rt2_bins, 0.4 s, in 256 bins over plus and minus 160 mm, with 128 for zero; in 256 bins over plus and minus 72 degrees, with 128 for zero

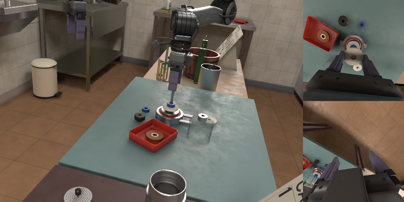R 370 -211 240, 0 0 -100, -50 -87 0, 94. L 355 221 142, 0 0 -100, -98 -18 0, 56. Camera 1213 515 492, -83 -36 -43, -45 89 12

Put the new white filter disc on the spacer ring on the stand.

0 128 128 128 128 128 128 0 128 128 90 128 128 128 114
